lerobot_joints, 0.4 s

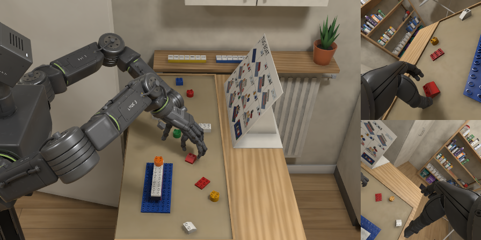R joints 131 19 -110 95 92 -71 75, 537 -9 331, 0 0 -100, 100 0 0, 81, tips 13 -10 103, 18 89 104, 3 90 105, -11 90 102, -24 88 86. L joints 98 53 -120 95 81 -29 18, 578 231 50, 0 -1 -100, -86 50 0, 50, tips 12 -8 104, 20 -71 105, 5 -70 105, -8 -33 55, -18 -33 50. Torso joints 724. Base. Camera 529 -953 1172, 0 77 -64, 100 1 1
{"right_j1.pos": 131.2, "right_j2.pos": 18.7, "right_j3.pos": -109.8, "right_j4.pos": 95.0, "right_j5.pos": 92.4, "right_j6.pos": -71.3, "right_j7.pos": 75.3, "right_grip.pos": 100, "right_thumb_x.pos": 12.6, "right_thumb_y.pos": -10.4, "right_thumb_z.pos": 103.3, "right_index_x.pos": 17.7, "right_index_y.pos": 89.0, "right_index_z.pos": 104.3, "right_middle_x.pos": 3.3, "right_middle_y.pos": 89.6, "right_middle_z.pos": 105.3, "right_ring_x.pos": -10.5, "right_ring_y.pos": 89.9, "right_ring_z.pos": 102.2, "right_little_x.pos": -23.7, "right_little_y.pos": 87.8, "right_little_z.pos": 85.8, "left_j1.pos": 97.5, "left_j2.pos": 53.0, "left_j3.pos": -120.0, "left_j4.pos": 94.9, "left_j5.pos": 80.8, "left_j6.pos": -29.3, "left_j7.pos": 18.4, "left_grip.pos": 62, "left_thumb_x.pos": 12.4, "left_thumb_y.pos": -7.7, "left_thumb_z.pos": 104.2, "left_index_x.pos": 20.5, "left_index_y.pos": -70.6, "left_index_z.pos": 105.0, "left_middle_x.pos": 5.0, "left_middle_y.pos": -70.2, "left_middle_z.pos": 105.4, "left_ring_x.pos": -7.9, "left_ring_y.pos": -33.4, "left_ring_z.pos": 55.1, "left_little_x.pos": -17.9, "left_little_y.pos": -32.7, "left_little_z.pos": 50.2, "t1.pos": 724.0, "forward.pos": 0.0, "left.pos": 0.0, "turn_left.pos": 0.0}

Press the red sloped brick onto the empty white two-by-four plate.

{"right_j1.pos": 131.1, "right_j2.pos": 18.6, "right_j3.pos": -109.8, "right_j4.pos": 94.9, "right_j5.pos": 92.4, "right_j6.pos": -71.3, "right_j7.pos": 75.2, "right_grip.pos": 100, "right_thumb_x.pos": 12.5, "right_thumb_y.pos": -10.3, "right_thumb_z.pos": 103.3, "right_index_x.pos": 17.8, "right_index_y.pos": 89.0, "right_index_z.pos": 104.3, "right_middle_x.pos": 3.3, "right_middle_y.pos": 89.6, "right_middle_z.pos": 105.3, "right_ring_x.pos": -10.6, "right_ring_y.pos": 89.9, "right_ring_z.pos": 102.2, "right_little_x.pos": -23.7, "right_little_y.pos": 87.8, "right_little_z.pos": 85.8, "left_j1.pos": 96.1, "left_j2.pos": 52.3, "left_j3.pos": -120.3, "left_j4.pos": 94.1, "left_j5.pos": 79.4, "left_j6.pos": -28.2, "left_j7.pos": 19.1, "left_grip.pos": 53, "left_thumb_x.pos": 12.4, "left_thumb_y.pos": -13.7, "left_thumb_z.pos": 104.2, "left_index_x.pos": 19.5, "left_index_y.pos": -64.6, "left_index_z.pos": 105.0, "left_middle_x.pos": 5.0, "left_middle_y.pos": -65.2, "left_middle_z.pos": 105.4, "left_ring_x.pos": -7.9, "left_ring_y.pos": -33.4, "left_ring_z.pos": 55.1, "left_little_x.pos": -17.7, "left_little_y.pos": -32.8, "left_little_z.pos": 49.7, "t1.pos": 724.0, "forward.pos": 0.2, "left.pos": -0.1, "turn_left.pos": 0.0}
